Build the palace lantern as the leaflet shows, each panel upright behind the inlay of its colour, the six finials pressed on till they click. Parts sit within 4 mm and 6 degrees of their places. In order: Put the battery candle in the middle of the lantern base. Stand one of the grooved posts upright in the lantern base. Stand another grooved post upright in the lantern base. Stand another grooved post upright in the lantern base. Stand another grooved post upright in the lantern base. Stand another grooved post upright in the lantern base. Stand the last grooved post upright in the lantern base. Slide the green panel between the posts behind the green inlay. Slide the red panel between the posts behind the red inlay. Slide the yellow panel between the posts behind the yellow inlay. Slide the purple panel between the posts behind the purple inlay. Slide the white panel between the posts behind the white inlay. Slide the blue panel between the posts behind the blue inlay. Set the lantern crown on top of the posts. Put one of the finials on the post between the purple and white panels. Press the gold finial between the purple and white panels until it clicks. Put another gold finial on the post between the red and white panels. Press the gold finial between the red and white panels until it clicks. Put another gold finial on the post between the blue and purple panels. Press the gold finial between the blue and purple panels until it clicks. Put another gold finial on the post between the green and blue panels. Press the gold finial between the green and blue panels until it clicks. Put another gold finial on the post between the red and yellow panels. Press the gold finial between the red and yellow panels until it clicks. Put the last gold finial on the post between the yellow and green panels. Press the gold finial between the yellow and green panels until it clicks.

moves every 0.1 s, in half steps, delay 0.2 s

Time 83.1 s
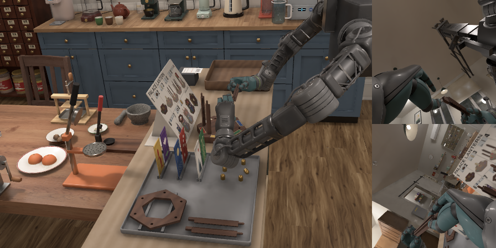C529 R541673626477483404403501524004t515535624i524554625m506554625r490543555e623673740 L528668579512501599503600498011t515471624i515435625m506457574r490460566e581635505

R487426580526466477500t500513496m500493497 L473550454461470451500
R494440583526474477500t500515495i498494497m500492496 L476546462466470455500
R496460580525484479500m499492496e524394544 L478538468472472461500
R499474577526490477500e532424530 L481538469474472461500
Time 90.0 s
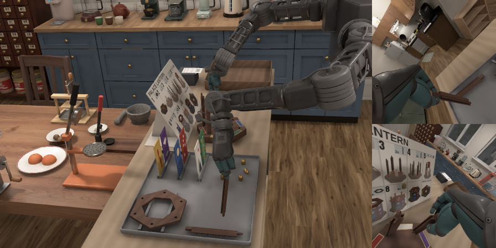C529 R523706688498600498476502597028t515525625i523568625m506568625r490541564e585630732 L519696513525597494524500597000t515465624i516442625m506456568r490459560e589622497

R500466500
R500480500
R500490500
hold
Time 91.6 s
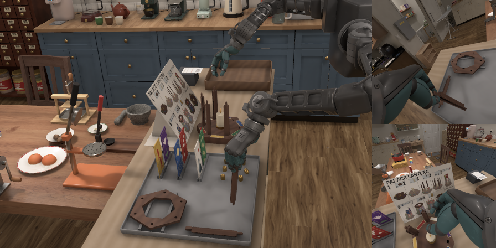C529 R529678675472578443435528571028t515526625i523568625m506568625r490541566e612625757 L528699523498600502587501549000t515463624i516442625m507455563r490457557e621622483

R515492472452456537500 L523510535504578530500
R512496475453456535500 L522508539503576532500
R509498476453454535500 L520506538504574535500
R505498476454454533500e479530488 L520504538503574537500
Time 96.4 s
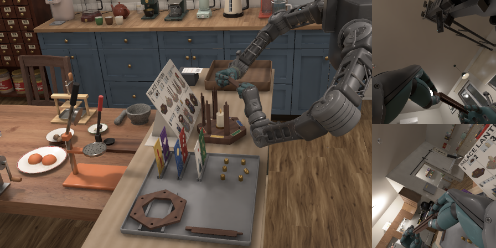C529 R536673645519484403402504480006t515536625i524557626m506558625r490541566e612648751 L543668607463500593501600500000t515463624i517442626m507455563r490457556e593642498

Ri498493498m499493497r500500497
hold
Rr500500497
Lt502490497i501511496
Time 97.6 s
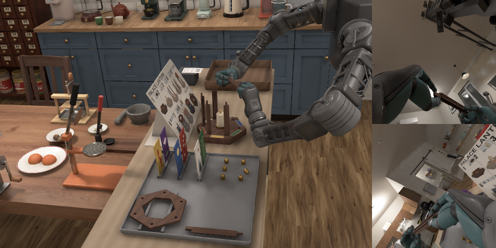C529 R536673645519484403402504480004t515538625i523558626m506557626r490542556e612648751 L543668607463500593501600500008t516469624i517437626m507455564r490458557e593642498

Lm500502504r500501505
L501500498m500500502
Lm500500502
hold
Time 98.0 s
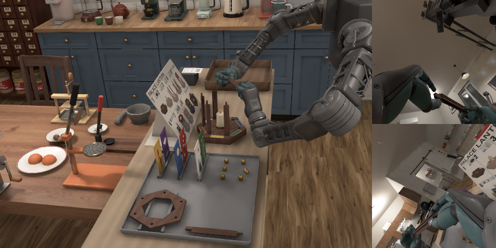C529 R536673645519484403402504480004t515538625i523558626m506557626r490542556e612648751 L543668607463500593501600500010t515472624i515435625m507458571r490459564e593642498

Lm500499502
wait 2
R497500512505498504500 L506496468499500502500
R495500524510496511500 L510492436495502506500
R496498527523490526500 L510494427484506519500
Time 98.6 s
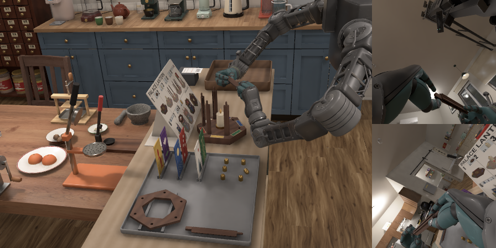C529 R536673645519484403402504480004t515538625i523558626m506557626r490542556e612648751 L543668607463500593501600500011t515472624i515435625m507457574r490459565e593642498

R500494524537484539500 L504494435476510533500
R499488526545480550500t501514495i499493497r500501500 L495498440465514546500
R502488525548476553500t502516494i499492497m500493497 L488504441459518554500
R503490526547470555500t502517494m500492497 L482506439457522559500
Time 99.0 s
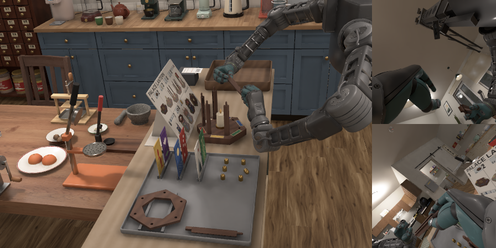C529 R536674649526499403404493474004t515538625i523558626m506557626r490542556e611641753 L545667595465504594490599493011t515472624i515435625m507457574r490459565e601635491

R504492530545466554500t502517493i498491496m500492496 L477508436459524560500
R504494535543460555500 L473510435460526558500
R505494537539456554500i498491497 L469514435460528558500e481482507
R505496542535452552500 L462516434461528559500e473484511
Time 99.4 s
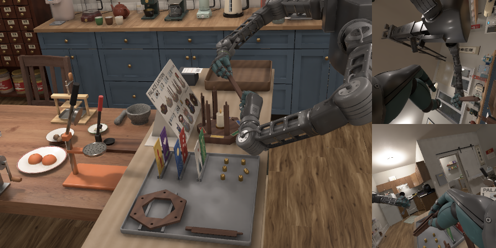C529 R537673655534544417419469450004t515539625i524557626m506557626r490543556e608629754 L543669582474519595449581470011t515472624i515435625m507457574r490459565e603630489

R506500545532448550500 L459518432461532559500e469486514
R508502545528444548500 L457524431462534557500e466488517
R508504548525442547500e484474488 L455526431463536556500e465486519
R509506551521440545500 L452530432464538554500e459486523
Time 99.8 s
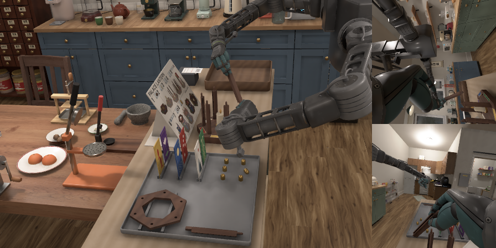C529 R538674667531581450462462415004t515539624i524557626m507557625r490543556e605621753 L535673565482538590412534468011t515472624i515435625m507457574r490459565e598626491

R509508553518438542500 L449534434464540554500
R510510553513434539500 L446536435464544554500
R510512553509432537500 L446540435463546551500
R512518554508432535500 L445546437464546549500
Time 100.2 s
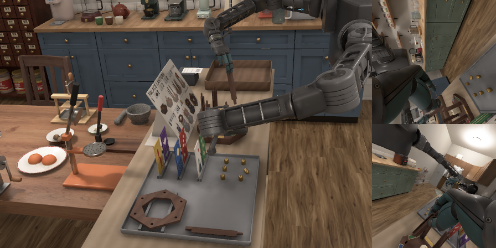C529 R540676679516595475515473405004t515539624i524557626m507557625r490543556e602617751 L525681549486555582401488492011t515472624i515435625m507457574r490459565e590624496

R512520554506430534500e495490496 L446550442463548547500
R512522554503430532500 L445556443462550544500
R512522554500428529500 L444560445462550544500
R513528552499426526500t501515495i499492497m499493497 L446566450461552541500
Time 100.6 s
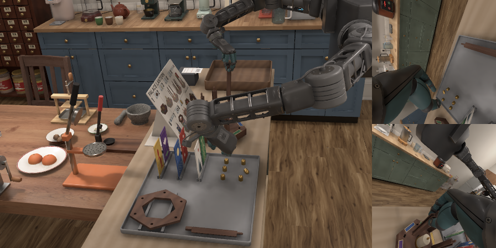C529 R541679690501599485560487421004t515539624i524557626m507557625r490543556e601616750 L514689536489569572413459526011t515472624i515435625m507457574r490459565e584622501

R514530551497426525500t501516495 L449570454458552538500
R515534549495426524500t501517494i498491497m499492497 L450576461457554535500e487508514
R516538547493424523500 L452582465456554533500e489512515
R515542543494422522500 L456588471454554532500e485518517
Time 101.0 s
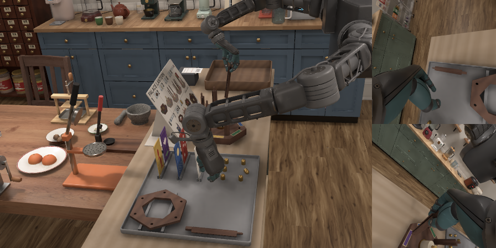C529 R543685702488597481593504465004t515538625i524557626m506557625r490543556e603616751 L502703523490584554446450567011t515472624i515435625m507457574r490459565e580624504

R517544539493424521500 L459594474453552529500
R518544533491426520500 L465596481455550525500
R518546528492432518500 L468594487457546522500
R514536518494448513500 L478574494467536518500
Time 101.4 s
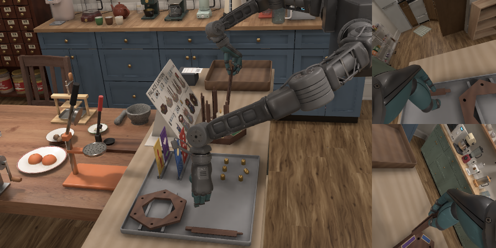C529 R546693711487594468596520520003t515539625i524557626m506557626r490543556e607618754 L492720513485594529489469594011t515472624i515435625m507457574r490459565e576628508

R508524511498466510500 L489548499480522510500
R503512504499482506500t501515495i498492497m500493497 L496526500489510506500
R502504501499494502500t501512496i499493497m500494497 L499512502496504503500
R500500500
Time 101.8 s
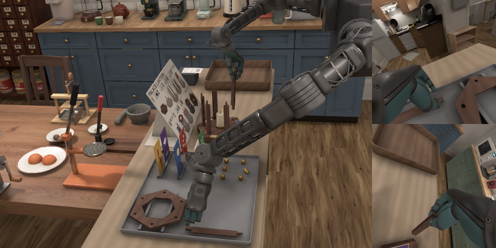C529 R550702716493590457573534559003t515539625i524557626m506557626r490543556e611620757 L485738509477597508522498598011t515472624i515435625m507457574r490459565e573635514

hold
Rt501513496i498494498
hold
hold
